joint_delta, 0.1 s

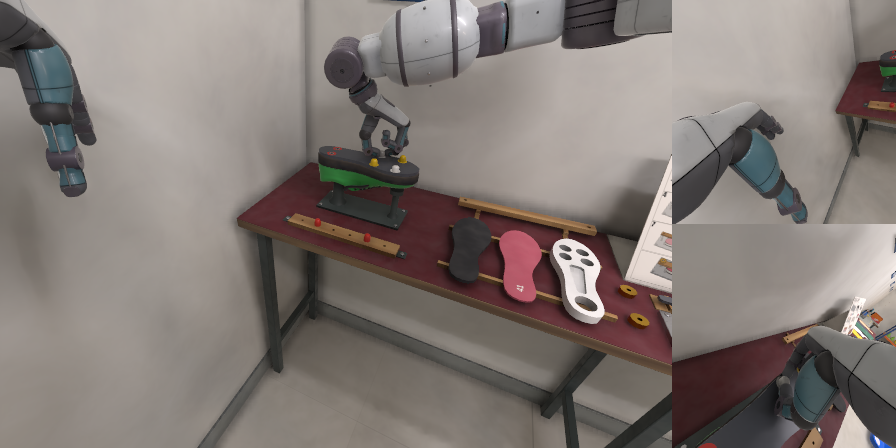R joints 92 39 -100 84 72 -108 159, 700 -322 157, 0 1 -100, -40 -92 -1, 3, tips 23 40 133, 27 71 135, 9 56 79. L joints 34 31 -3 136 32 -115 26, 537 269 336, 0 0 -100, -100 0 0, 119, tips 21 13 152, 30 -130 154, 6 -130 154. Torso joints 554. Base. Camera 86 195 497, 69 -43 -58, -50 -86 4

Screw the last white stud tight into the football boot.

R519476471445589493597497t503506498i501495497m500500499 L500499500501501499501500 B500500500
